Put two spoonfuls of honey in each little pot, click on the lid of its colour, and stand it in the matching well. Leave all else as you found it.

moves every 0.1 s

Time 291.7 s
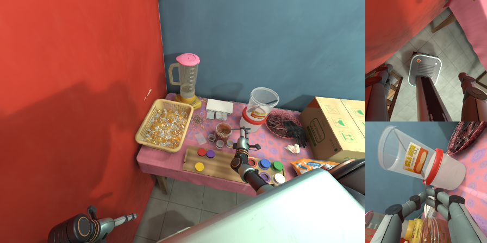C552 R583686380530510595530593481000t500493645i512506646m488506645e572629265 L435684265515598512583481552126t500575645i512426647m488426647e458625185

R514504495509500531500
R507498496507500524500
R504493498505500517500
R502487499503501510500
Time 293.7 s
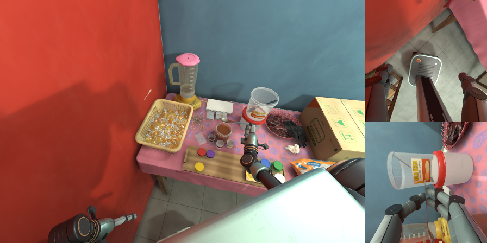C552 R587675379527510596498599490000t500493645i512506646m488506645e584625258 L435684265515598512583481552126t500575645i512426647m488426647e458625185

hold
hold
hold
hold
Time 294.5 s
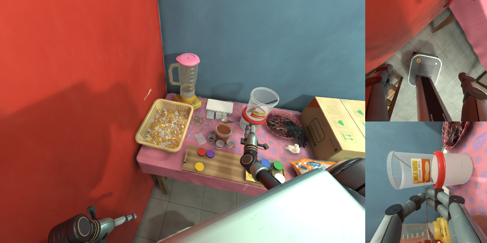C552 R587675379528510596501599489000t500493645i512506646m488506645e584625258 L435684265515598512583481552126t500575645i512426647m488426647e458625185

R498507499497500486500
R497507499495500480500
R492502499492500473500
R486498498491500468500
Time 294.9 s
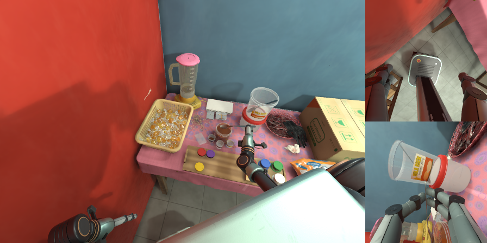C552 R585678378531509595533592480000t500493645i512506646m488506645e580626259 L435684265515598512583481552126t500575645i512426647m488426647e458625185

R478502497491500467500
R475508498491500470500
R477511502493500477500
R483511507496500485500
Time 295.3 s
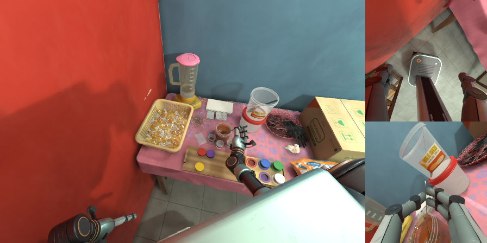C552 R576681379534507594565570471000t500493645i512506646m488506645e571630261 L435684265515598512583481552126t500575645i512426647m488426647e458625185

R493507512
R501504514500500500500
R511501510502500508500
R517501504505500517500
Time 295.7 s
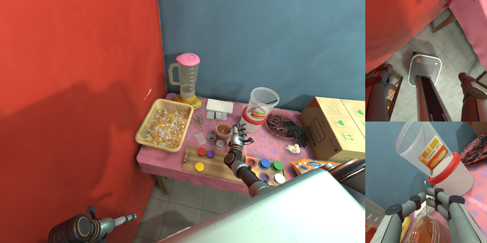C552 R577683384534507594562574472000t500493645i512506646m488506645e568630267 L435684265515598512583481552126t500575645i512426647m488426647e458625185

R521504494508500529500
R523508488511500537500
R518508487510500536500
R512505490509500533500
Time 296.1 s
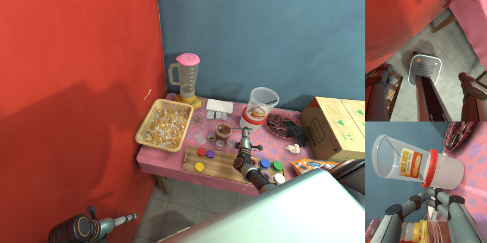C552 R585687380529510595519597484000t500493645i512506646m488506645e574628266 L435684265515598512583481552126t500575645i512426647m488426647e458625185

R505498494507500525500
R502492496505500516500
R501486497503500508500
R501481498501500503500
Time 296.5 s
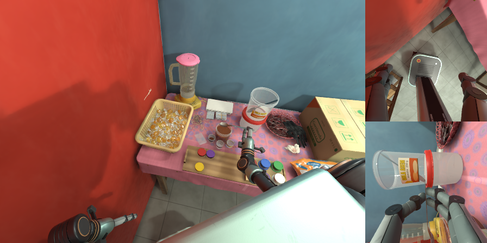C552 R586683379527510596498600490000t500493645i512506646m488506645e578627262 L435684265515598512583481552126t500575645i512426647m488426647e458625185

R501479499
R500480499
R500484499
R501487499
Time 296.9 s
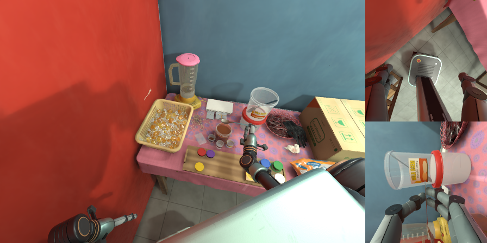C552 R587676379527510596498599490000t500493645i512506646m488506645e583625259 L435684265515598512583481552126t500575645i512426647m488426647e458625185

R500491499
hold
hold
hold
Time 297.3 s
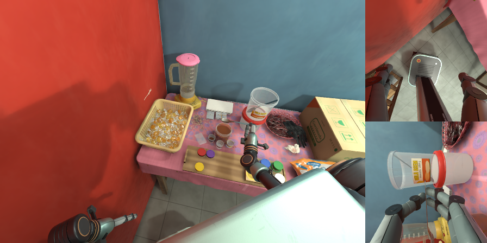C552 R587675379527510596498599490000t500493645i512506646m488506645e584625258 L435684265515598512583481552126t500575645i512426647m488426647e458625185

hold
hold
hold
hold
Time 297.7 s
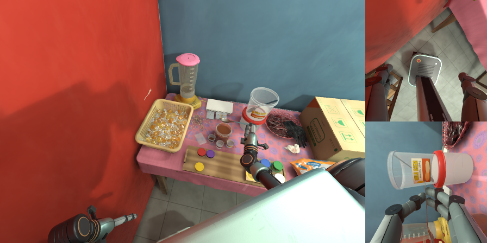C552 R587675379527510596498599490000t500493645i512506646m488506645e584625258 L435684265515598512583481552126t500575645i512426647m488426647e458625185

hold
hold
hold
hold
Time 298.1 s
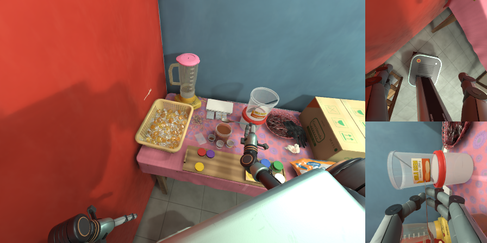C552 R587675379527510596498599490000t500493645i512506646m488506645e584625258 L435684265515598512583481552126t500575645i512426647m488426647e458625185

hold
hold
hold
hold
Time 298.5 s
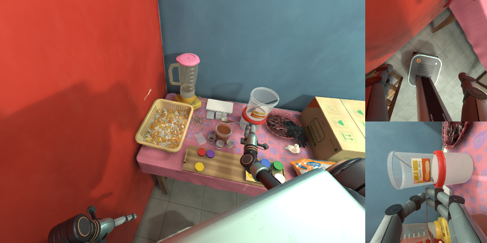C552 R587675379527510596498599490000t500493645i512506646m488506645e584625258 L435684265515598512583481552126t500575645i512426647m488426647e458625185

hold
R500502499499500497500
R500505499498500492500
R499507500497500486500
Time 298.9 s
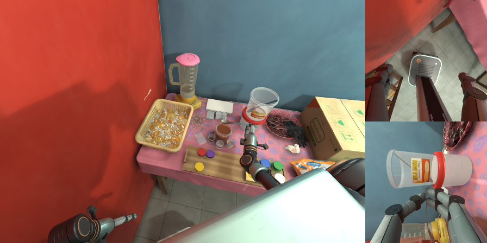C552 R587676379528510595506599488000t500493645i512506646m488506645e583625258 L435684265515598512583481552126t500575645i512426647m488426647e458625185

R497507500495500481500
R492502499492500474500
R486499497491500467500
R479502497491500467500
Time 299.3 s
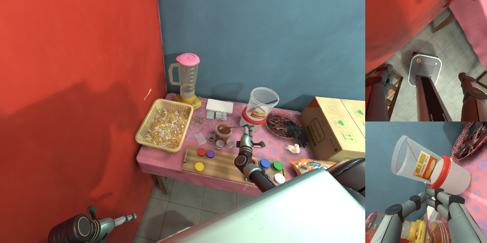C552 R583678378532508594544587477000t500493645i512506646m488506645e579627259 L435684265515598512583481552126t500575645i512426647m488426647e458625185

R475508498492500470500
R477511502493500477500
R484510507496500485500
R493507512
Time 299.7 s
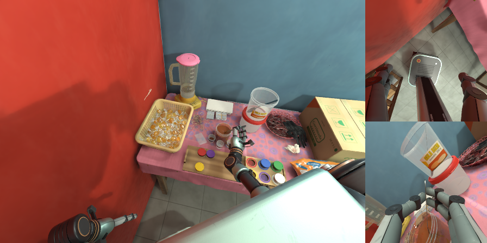C552 R575682380534506594567568471000t500493645i512506646m488506645e569630263 L435684265515598512583481552126t500575645i512426647m488426647e458625185

R501505514500500501500
R510501510502500510500
R516500504505500518500
R521504494508500528500
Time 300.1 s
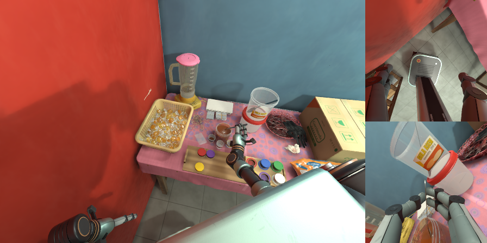C552 R579683384533508594554580474000t500493645i512506646m488506645e569629267 L435684265515598512583481552126t500575645i512426647m488426647e458625185

R522508488510500536500
R518508487510500537500
R512505491509500532500
R506499493507500525500
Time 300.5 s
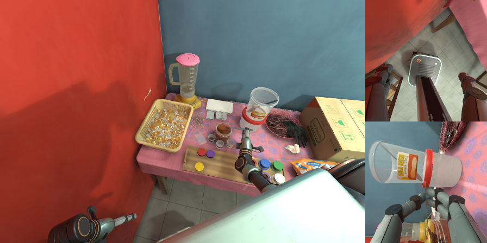C552 R586687380528510595509599487000t500493645i512506646m488506645e575628265 L435684265515598512583481552126t500575645i512426647m488426647e458625185

R502492496505500517500
R501485497503500509500
R501480498
R501479498
